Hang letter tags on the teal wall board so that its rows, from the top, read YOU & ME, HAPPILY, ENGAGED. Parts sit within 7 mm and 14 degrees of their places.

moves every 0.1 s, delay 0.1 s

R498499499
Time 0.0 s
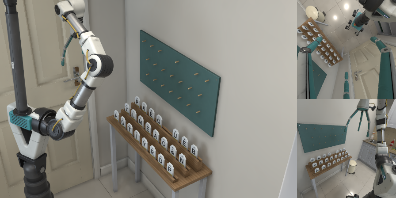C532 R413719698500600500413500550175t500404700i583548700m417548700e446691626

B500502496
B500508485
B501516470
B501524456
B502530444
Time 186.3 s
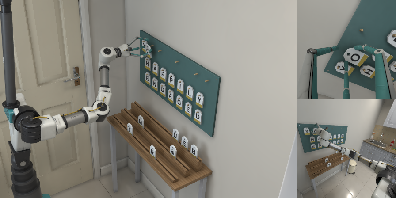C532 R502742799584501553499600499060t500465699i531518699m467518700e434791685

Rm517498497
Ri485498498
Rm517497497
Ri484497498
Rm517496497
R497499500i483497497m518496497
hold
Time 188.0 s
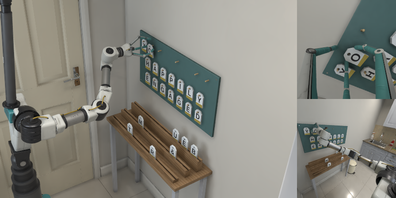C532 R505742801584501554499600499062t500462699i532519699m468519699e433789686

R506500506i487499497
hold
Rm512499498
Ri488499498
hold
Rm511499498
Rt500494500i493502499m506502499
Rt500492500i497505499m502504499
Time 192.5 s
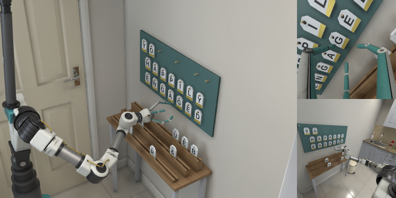C532 R535820727583512554490599494081t500453699i541523699m460523699e436835609

R513552475
R508550484
R502541493
R500529497
R499515500
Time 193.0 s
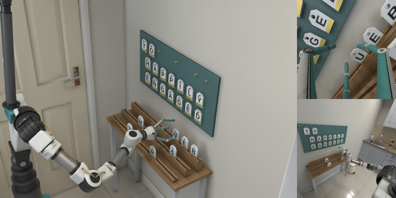C532 R540842716583512554490599493081t500453699i541523699m460523699e428844604

hold
hold
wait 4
R499497500
hold
hold
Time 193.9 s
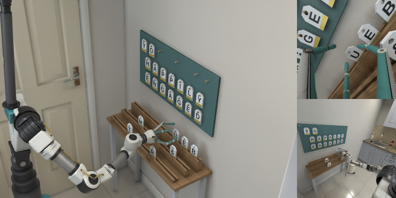C532 R541846716583512554490599494081t500453699i541523699m460523699e426847606

R499498501
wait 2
R506501505
R512503509
R515504511
R512503509500501501500
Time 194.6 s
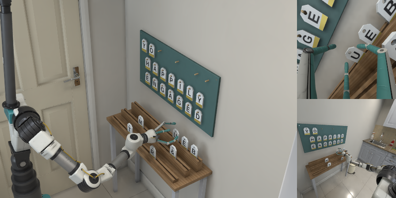C532 R544847718583512554490599493081t500453699i541523699m460523699e427847610

R507501505
hold
hold
hold
Rt500503500i498499500m502499500
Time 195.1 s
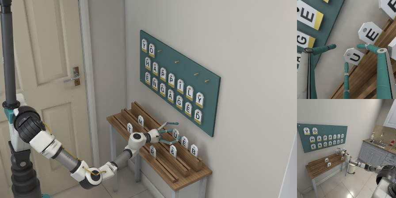C532 R546848720584512553489599494081t500453699i541523699m460523699e428847612

Rt500508500i493496500m507496500
Rt500501500i498499500m502499500
Rt500512499i485491498m515491498
Rt500502500i498499500m502499500
Rt500505500
Rt500510498i485493497m515493497
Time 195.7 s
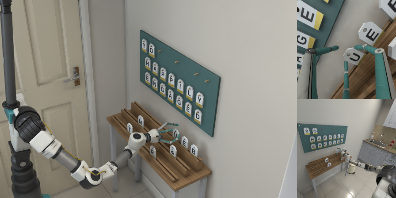C532 R546848720584512553489599494061t500464699i533518699m467518699e428847612

Rt500525494i467481490m533481490
Rt500529491i458477485m542477485
Rt500488503i499506501m501506501
Rt500479506i500508502m499508502
Rt500478506i500509502m500509502
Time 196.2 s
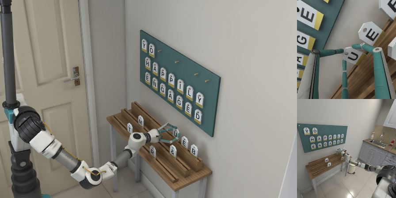C532 R546848720584513553489599494051t500474697i532513699m468513699e428847612

Rt500495501i497506501m503506501
Rt500502499i496504500m504504500
Rm504502499
R498498500i496501499m505501499
R499497500i495500499m505500499
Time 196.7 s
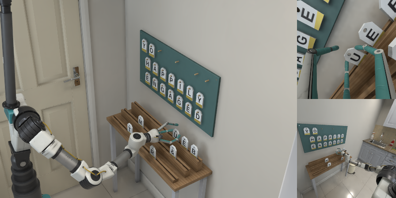C532 R546848720584512553489599494063t500464699i533520701m467521700e428846612

R499492500m505499499
R499484500i494499499m506498499
R499469501i494498499
R498456501i494497498m507497499
R495444504i493497498
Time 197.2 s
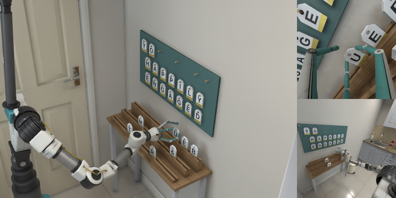C532 R546844720584512553489599494062t500464699i533521700m467521700e430844611

R492438508i493497498m508496498e520471495
R488436515500500499500i493497499
R485437521m509497498
R481440527501500498500i492498499
R478443531i491498499m509498499
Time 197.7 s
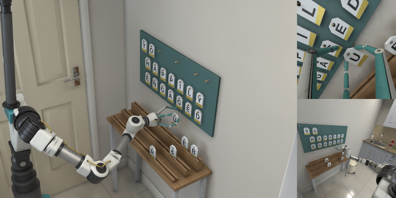C532 R543816725584511553490599494060t500464699i533518699m468518699e440830611

R475446534501499498500
R474447536501499497500i490498499
R473448536502500497500
R473448537502500497500i489498499m510498499
R473448538502500497500
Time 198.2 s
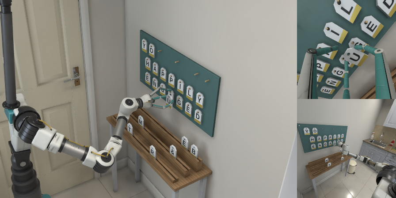C532 R532792740584507554494600496060t500464699i532518700m468518699e445823625

R473448537502500497500m511497499
R473449537502500497500i489498498
R474448537501500497500
R474448537501500497500i488498498m512498498
R474447536
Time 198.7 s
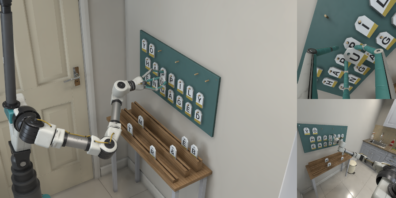C532 R522772755584503554498600498060t500464699i532518700m468517700e447815639

R474448537
R475448537i487498498m513498498e495469545
R481453537
R489459535m513498497
R499471530m514498497
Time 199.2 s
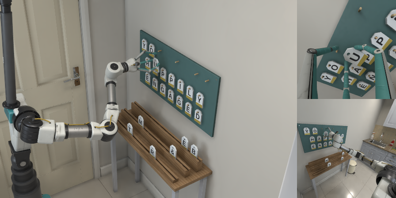C532 R512750771584501554499600499059t500464699i532518700m468517700e446801659

R506482523i486498498
R507491513
R504496505m514498497
Ri485497497
hold
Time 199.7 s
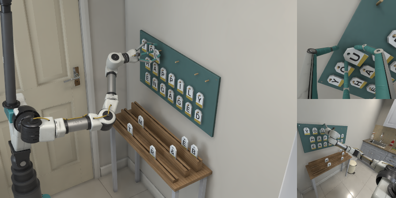C532 R514742780584501554499600499059t500464699i532518700m468517699e444793668

Ri484497497m515499497
hold
hold
hold
R497499500i483498497m516498497
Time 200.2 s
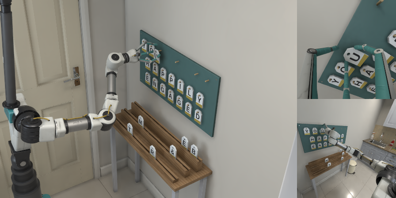C532 R514742780584501554499600499059t500464699i532518700m468518699e444793668

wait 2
Rm517498497
Ri482497496
R498499501
R500499502t500497500i486499497m514499498
R503499504i486500497m514500498
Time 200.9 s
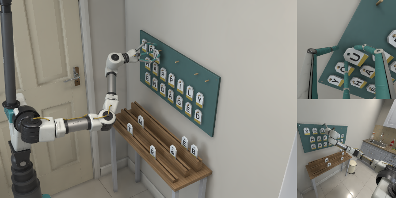C532 R514742780584501554499600499059t500464699i532518699m468518699e444793668

R507499506m513500498
R511499508i486500497
R512499509i487499497
R510499508m513499498
R507500506i488499498m512499498
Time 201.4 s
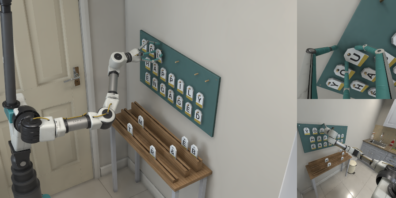C532 R519742783584501554499600499062t500462699i532519699m468519700e443792670

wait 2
Rm511499498
Ri489499499
hold
Rt500495500i494502499m506502498
Rt500491500i498504500m501505499
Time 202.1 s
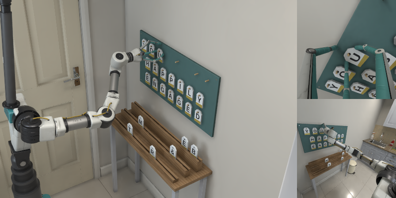C532 R520742784584501554499600499063t500461699i532519699m468519699e443791671

Rt500493500i499505500m500506499
Ri501505500m499506500
Ri502503500m498503500
Ri503502500m497502500
Ri505500500m495499501
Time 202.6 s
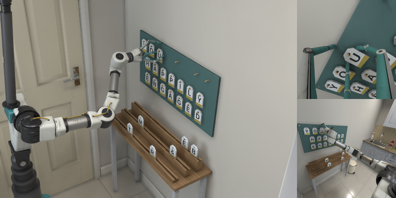C532 R520743784584501554499600499075t500454699i534525699m466525698e443791671

Ri505499500m495498501
Rm496498501
Ri502499500
hold
hold
R491499496
